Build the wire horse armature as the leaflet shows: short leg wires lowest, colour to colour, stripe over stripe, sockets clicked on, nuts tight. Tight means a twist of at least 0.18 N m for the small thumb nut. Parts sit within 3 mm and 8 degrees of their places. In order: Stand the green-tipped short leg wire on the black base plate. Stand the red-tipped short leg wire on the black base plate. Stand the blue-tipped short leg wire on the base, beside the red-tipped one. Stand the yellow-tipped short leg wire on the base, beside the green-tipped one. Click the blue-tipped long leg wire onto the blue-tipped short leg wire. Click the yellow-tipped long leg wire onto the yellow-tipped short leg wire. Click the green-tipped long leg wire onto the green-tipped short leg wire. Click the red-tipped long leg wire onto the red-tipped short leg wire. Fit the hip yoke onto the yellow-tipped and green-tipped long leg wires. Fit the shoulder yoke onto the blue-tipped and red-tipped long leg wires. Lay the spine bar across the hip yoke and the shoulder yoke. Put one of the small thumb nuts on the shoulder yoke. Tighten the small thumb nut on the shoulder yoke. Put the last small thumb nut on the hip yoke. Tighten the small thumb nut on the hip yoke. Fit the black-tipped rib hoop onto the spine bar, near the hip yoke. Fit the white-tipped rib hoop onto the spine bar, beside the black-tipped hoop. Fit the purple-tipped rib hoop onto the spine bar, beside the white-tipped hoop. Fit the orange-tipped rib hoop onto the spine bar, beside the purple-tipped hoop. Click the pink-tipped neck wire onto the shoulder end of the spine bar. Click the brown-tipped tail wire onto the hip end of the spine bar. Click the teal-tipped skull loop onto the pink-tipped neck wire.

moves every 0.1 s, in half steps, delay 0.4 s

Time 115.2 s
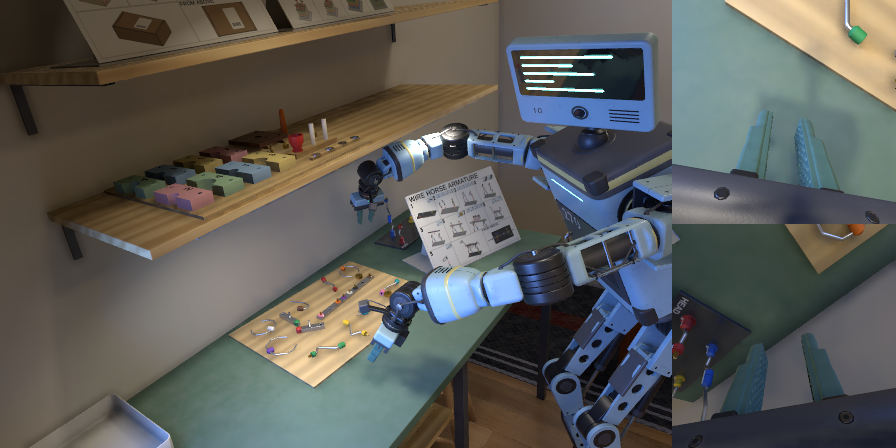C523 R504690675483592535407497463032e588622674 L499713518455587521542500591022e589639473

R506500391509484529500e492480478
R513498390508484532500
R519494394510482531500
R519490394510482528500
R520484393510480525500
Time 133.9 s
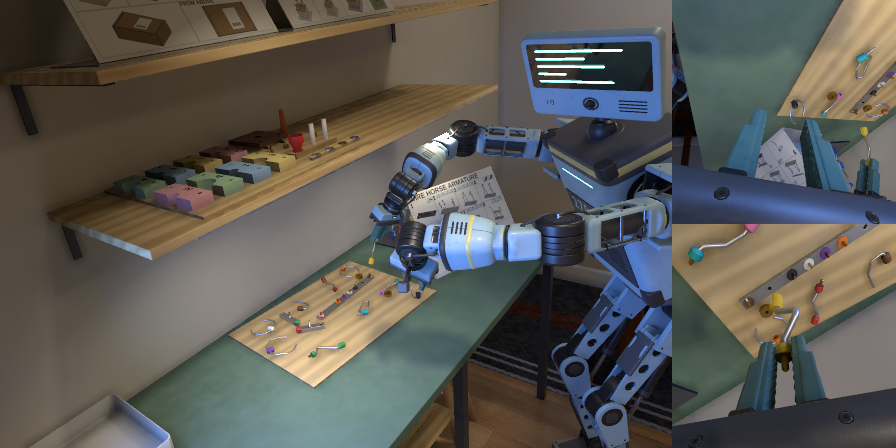C523 R512686631455588515426472439015e594620671 L533678544505585553421471554032e603628491

R520484603492512481500
R524486605494512484500e517494533
R528488604497512487500
R532490605498512488500
R537494604502512490500
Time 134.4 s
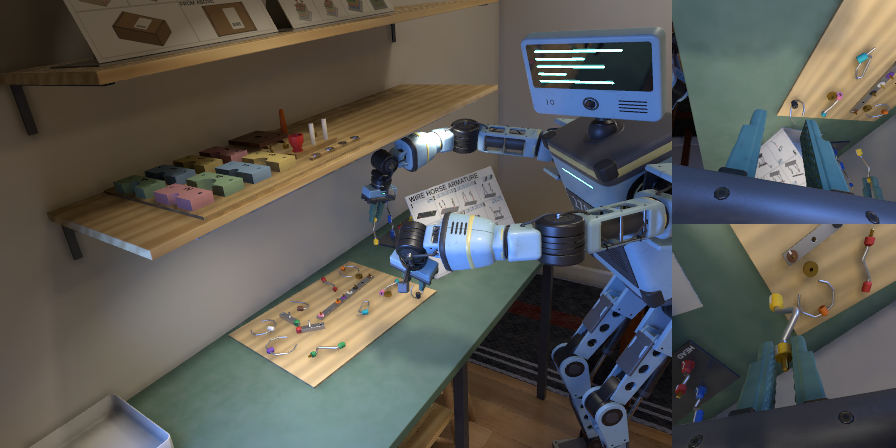C523 R513681656476597506416483449015e598621683 L533678544505585553421471554032e603628491

R541494603505512493500
R546496600509512495500
R549498600512512498500
R550500599513512500500
R551500600511512501500
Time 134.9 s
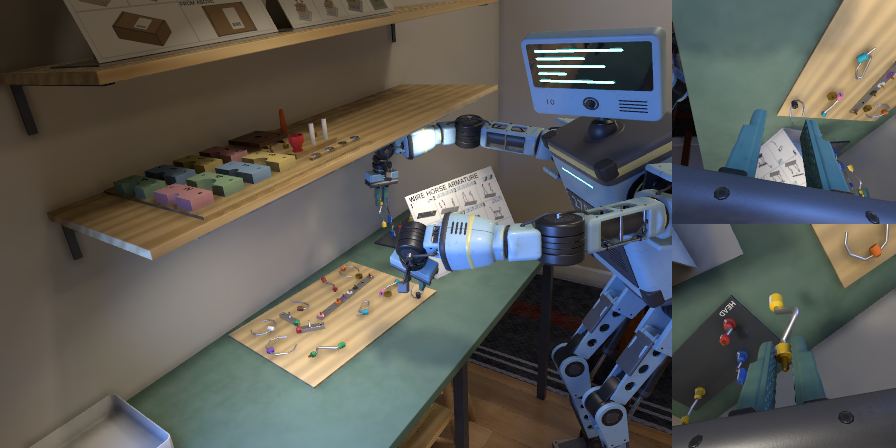C523 R522678688490599507408493460015e604620693 L533679544505585553421471554032e604628491

R551498600511512501500e545492546
R551500600512512498500e547498539
R552498597512512498500e545502536
R553500599513512500500
R550498599513512500500
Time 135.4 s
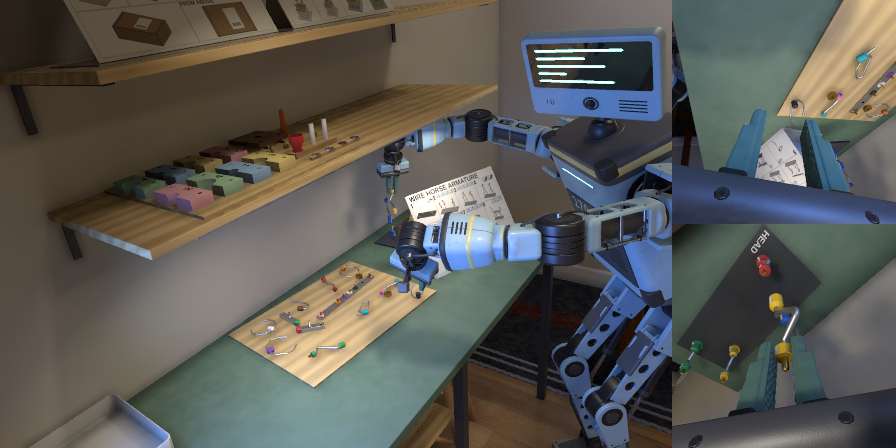C523 R535677715491598517405497470015e616620708 L533678544505585553421471554032e604628491

R551500600513512500500
R545504590511512501500
R540510573508510501500
R527518548507506499500
R511526522
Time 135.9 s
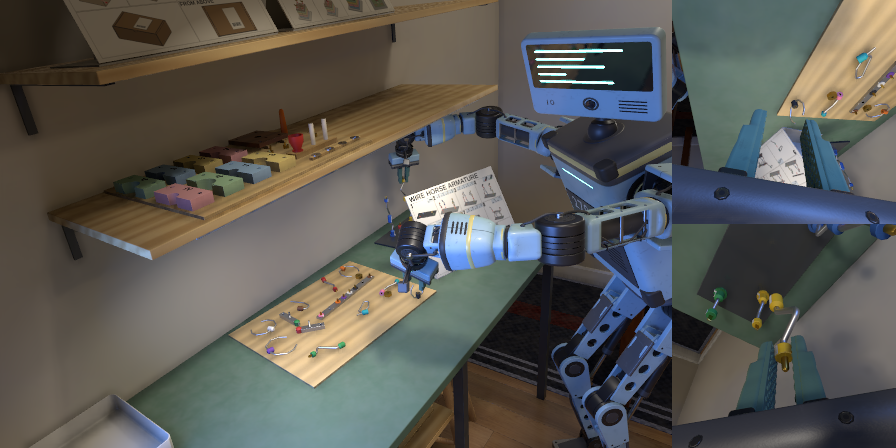C523 R549677742494596529402500481015e628621718 L533678544505585553421471554032e603628491

R501524504
hold
R499502498
R500500500
hold
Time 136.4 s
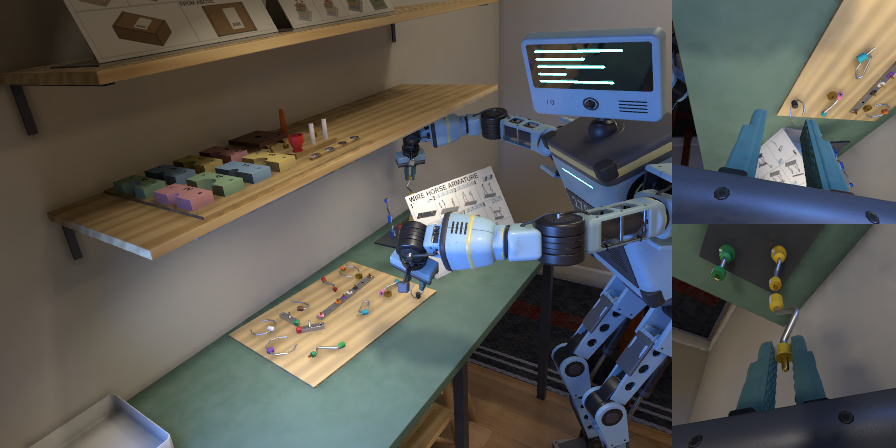C523 R556681756496594535401501487015e634623722 L533678544505585553421471554032e603628491

R500502500
R499504498498498501500
R499506498498496501500
R500508500498494501500
R500510500
R500510500
R500510500
